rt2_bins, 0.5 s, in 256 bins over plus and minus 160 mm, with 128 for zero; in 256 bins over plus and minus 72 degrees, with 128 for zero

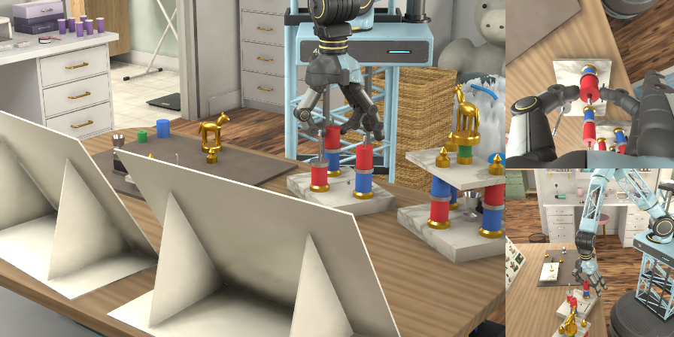R 630 -16 120, 0 1 -100, -42 91 1, 28, tips 0 -27 158, 30 103 174, 0 24 160, -30 95 176. Camera 2351 1 659, -94 -10 -34, -10 99 -2

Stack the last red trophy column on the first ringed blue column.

0 128 128 127 128 128 128 187 128 121 128 128 133 124 128 136 129 128 139 122
